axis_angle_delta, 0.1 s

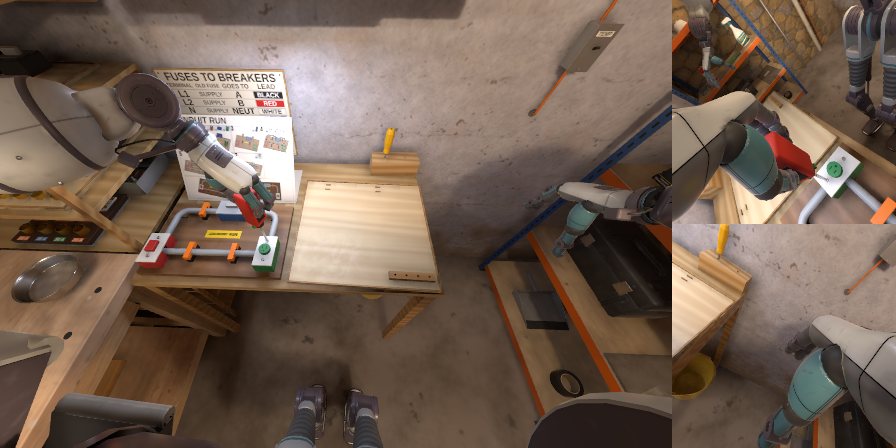R 498 -485 1061, 0 0 -100, 100 1 0, 119, tips 21 -14 152, 30 130 154, 6 130 155. L 461 252 1100, 12 -3 -99, 27 96 1, 36, tips 23 -30 153, 34 -84 154, 9 -88 154. Base. Head 6 54. Camera 124 7 1520, 58 6 -81, 10 -100 0

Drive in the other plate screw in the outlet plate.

right position: 0.0 0.0 0.0; thumb: 0.0 0.0 0.0; index: 0.0 0.0 0.0; middle: 0.0 0.0 0.0
left position: 0.0 0.0 0.1; gripper: 2.1; thumb: 0.4 -3.9 -1.4; index: -0.3 2.2 -0.7; middle: -0.1 1.7 -0.6
base: 0.0 0.0 0.0
head: 0.2 0.0
